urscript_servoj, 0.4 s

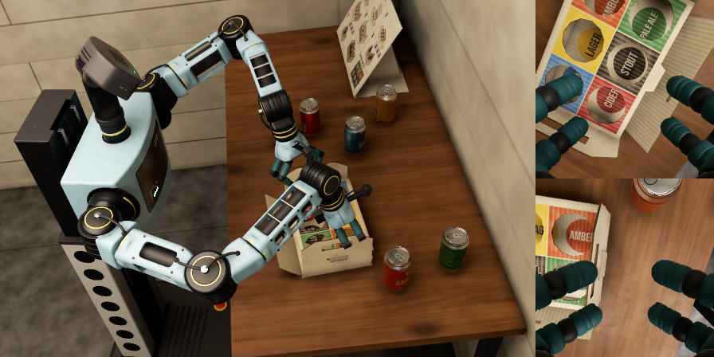R joints 86 26 -72 79 -105 89 -65, 601 -99 214, 28 12 -95, 41 -91 0, 33, tips 19 -25 109, 19 25 109, -19 25 110, -19 -25 109. L joints 111 39 -102 111 -84 71 -67, 476 69 217, 25 -19 -95, -74 -67 -6, 57, tips 19 36 119, 19 -37 119, -19 -37 119, -19 37 119. Torso joints 633. Base. Camera 616 -998 1353, -15 68 -72, 99 11 -9
servoj([1.4948, 0.4621, -1.2529, 1.3704, -1.8377, 1.5583, -1.1280]) # right
rq_move(179) # right
set_thumb([0.019, -0.025, 0.109]) # right
set_index([0.019, 0.025, 0.109]) # right
set_middle([-0.019, 0.025, 0.110]) # right
set_ring([-0.019, -0.025, 0.109]) # right
servoj([1.9417, 0.6814, -1.7722, 1.9341, -1.4685, 1.2351, -1.1697]) # left
rq_move(124) # left
set_thumb([0.019, 0.036, 0.119]) # left
set_index([0.019, -0.037, 0.119]) # left
set_middle([-0.019, -0.037, 0.119]) # left
set_ring([-0.019, 0.037, 0.119]) # left
set_torso([0.633])
set_base([0.000, 0.000, 0.0000])

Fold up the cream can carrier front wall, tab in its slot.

servoj([1.4966, 0.4206, -1.2680, 1.3209, -1.8370, 1.5795, -1.1096]) # right
rq_move(200) # right
set_thumb([0.019, -0.020, 0.109]) # right
set_index([0.019, 0.020, 0.109]) # right
set_middle([-0.019, 0.020, 0.109]) # right
set_ring([-0.019, -0.020, 0.109]) # right
servoj([1.9434, 0.6729, -1.7859, 1.9617, -1.5010, 1.2323, -1.1476]) # left
rq_move(175) # left
set_thumb([0.019, 0.024, 0.109]) # left
set_index([0.019, -0.025, 0.109]) # left
set_middle([-0.019, -0.025, 0.109]) # left
set_ring([-0.019, 0.025, 0.109]) # left
set_base([0.000, 0.000, 0.0001])
